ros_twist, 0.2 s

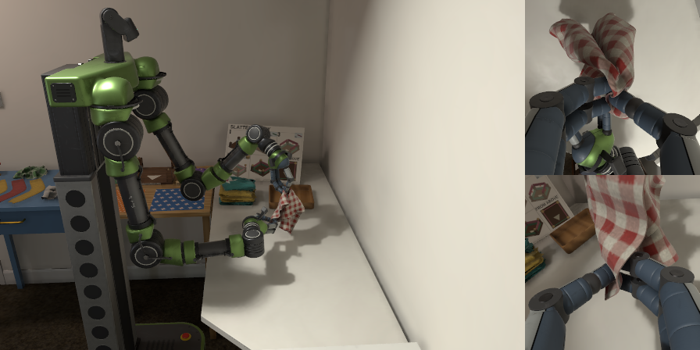R 534 43 114, 57 79 -25, 72 -62 -31, 0, tips 0 -4 141, 12 5 144, -12 6 144. L 589 76 229, 22 -21 -95, 67 -68 30, 0, tips 0 5 142, 12 -6 144, -12 -7 144. Base. Camera 427 -1431 914, 5 92 -38, 100 -5 0

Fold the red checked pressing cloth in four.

right_twist: {linear: {x: -0.027, y: -0.065, z: -0.033}, angular: {x: 0.04, y: 0.51, z: -0.03}}
right_gripper: {position: 0.000}
right_thumb: {thumb_x: 0.000, thumb_y: 0.000, thumb_z: 0.000}
right_index: {index_x: 0.000, index_y: 0.000, index_z: 0.000}
right_middle: {middle_x: 0.000, middle_y: 0.000, middle_z: 0.000}
left_twist: {linear: {x: 0.002, y: -0.055, z: -0.058}, angular: {x: 0.02, y: 0.03, z: -0.02}}
left_gripper: {position: 0.000}
left_thumb: {thumb_x: 0.000, thumb_y: 0.000, thumb_z: 0.000}
left_index: {index_x: 0.000, index_y: 0.000, index_z: 0.000}
left_middle: {middle_x: 0.000, middle_y: 0.000, middle_z: 0.000}
cmd_vel: {linear: {x: 0.000, y: 0.000}, angular: {z: 0.00}}
